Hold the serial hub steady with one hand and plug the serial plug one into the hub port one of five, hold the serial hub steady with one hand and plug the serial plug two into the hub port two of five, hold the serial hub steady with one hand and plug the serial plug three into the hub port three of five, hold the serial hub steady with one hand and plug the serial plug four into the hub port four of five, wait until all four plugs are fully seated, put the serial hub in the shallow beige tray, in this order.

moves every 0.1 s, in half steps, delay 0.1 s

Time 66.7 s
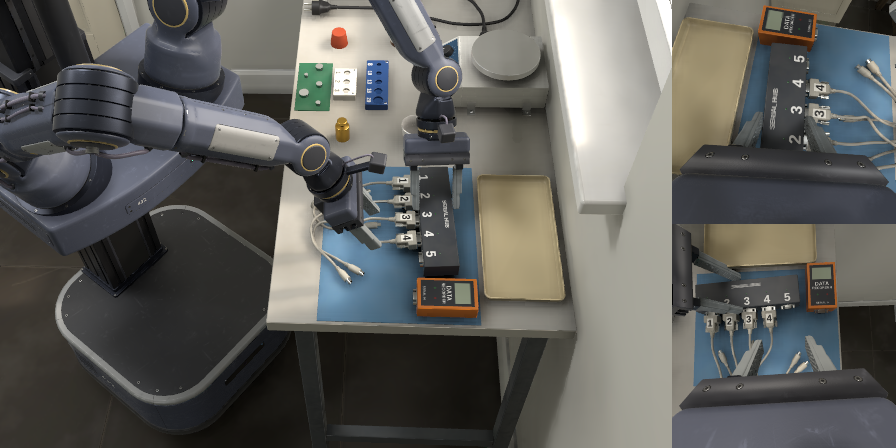C554 R511771447547588500501500400060e425673423 L539785469501582443400500499060e498673528

L500478500
hold
hold
hold
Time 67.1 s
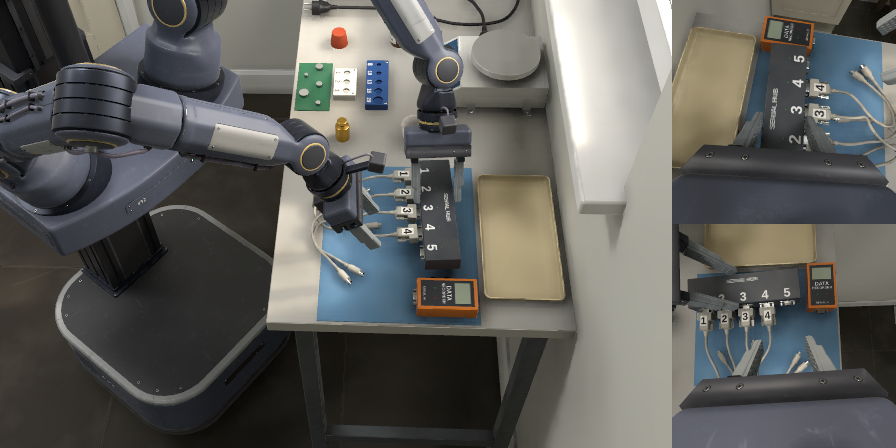C554 R511771447547588500501500400060e424673423 L539782469501582443400500499060e497672528

hold
hold
L524494496498502500500
L551496492
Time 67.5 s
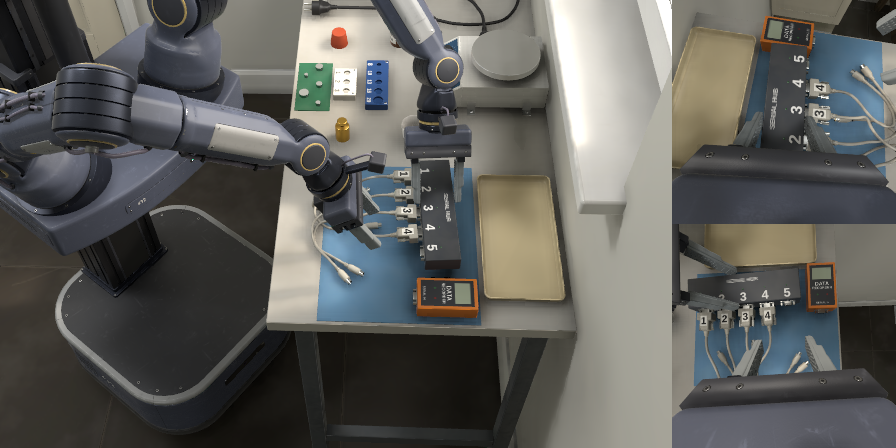C554 R511771447547588500501500400060e424673423 L539782469501582443400500499060e498673528

L572498491500504500500
L580496489500506500500
L582496491498504499500
L580498491498504499500
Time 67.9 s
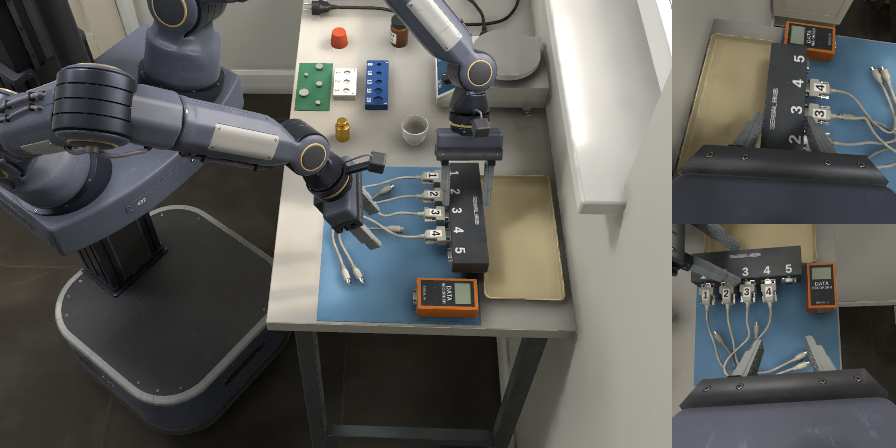C554 R511771447547588500501500400060e424673423 L556782466498582443400499503060e504683522

L576502492
L566506492
L558508494500500498500
L550512496
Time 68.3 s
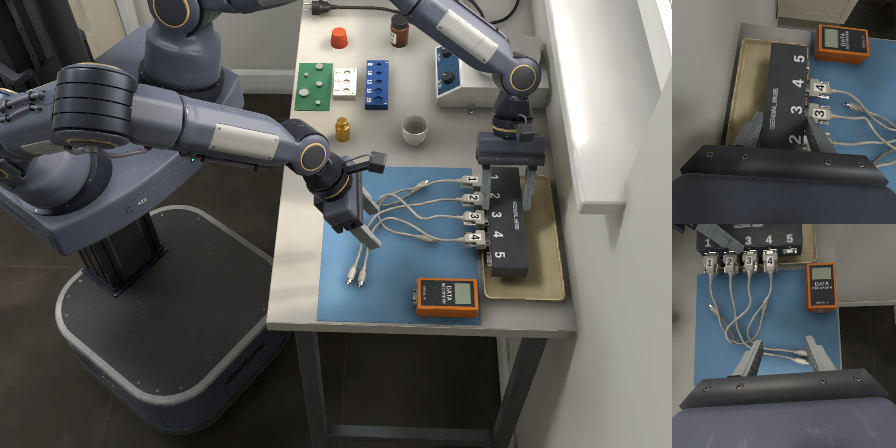C554 R511771447547588500501500400060e424673423 L572785465497582443400499505060e509699519

L536514497
L522510499
L508502500
L500498502
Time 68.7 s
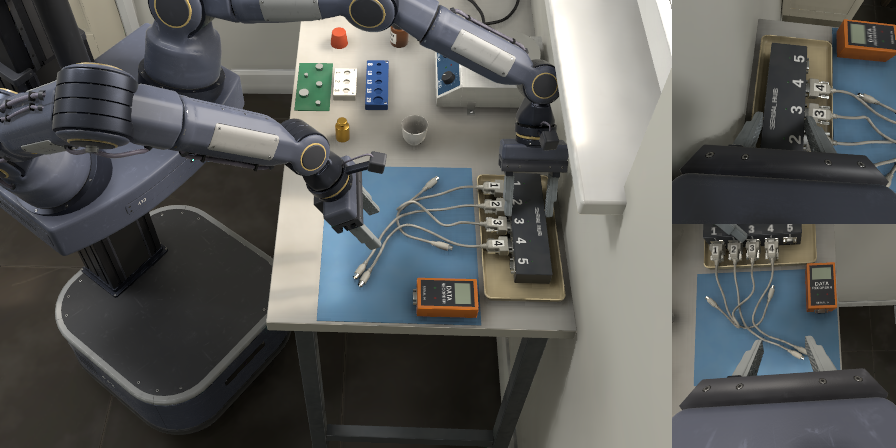C554 R511771447547588500501500400060e424673423 L580788464497582443400500505060e512709518

hold
hold
L498500500500500500514
L498500500500500500510
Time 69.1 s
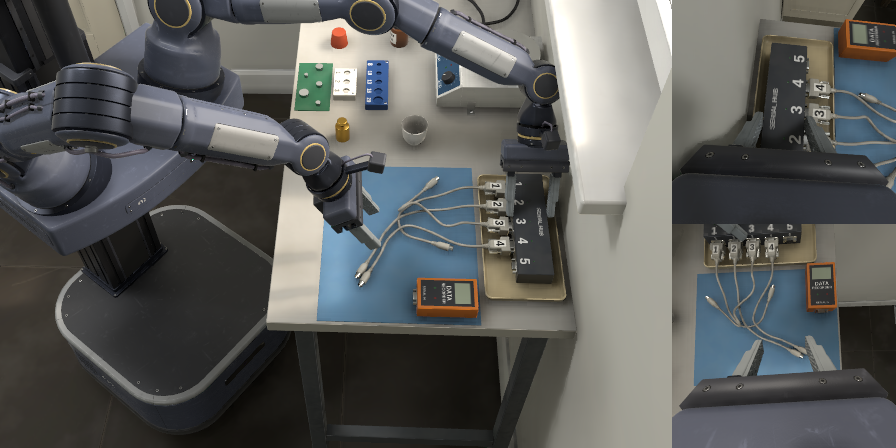C554 R511771447547588500501500400060e424673423 L580788464497582443400500505060e512710518

hold
hold
L496492501496500499500
L496480507487500499500
